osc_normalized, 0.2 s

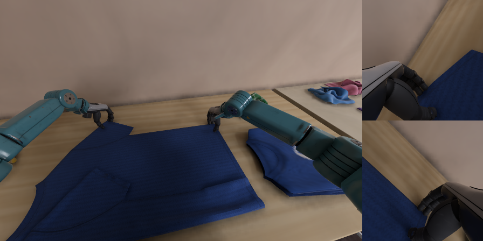R 700 -152 796, 2 1 -100, 98 21 2, 38, tips 15 20 124, 21 73 125, 4 73 125. L 722 366 797, 2 -1 -100, -95 31 -2, 37, tips 15 -21 124, 21 -73 125, 4 -73 125. Base. Head 0 40. Camera 211 0 1240, 77 0 -64, 0 -100 0

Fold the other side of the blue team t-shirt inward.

[0.003, 0.000, -0.009, 0.000, 0.000, 0.000, 0.21, 0.000, 0.000, 0.000, 0.000, 0.000, 0.000, 0.000, 0.000, 0.000, -0.004, 0.004, -0.008, 0.000, 0.000, 0.000, 0.20, 0.004, 0.009, 0.000, 0.000, 0.000, 0.000, 0.000, 0.000, 0.000, 0.000, 0.000, 0.000, 0.000, 0.000]
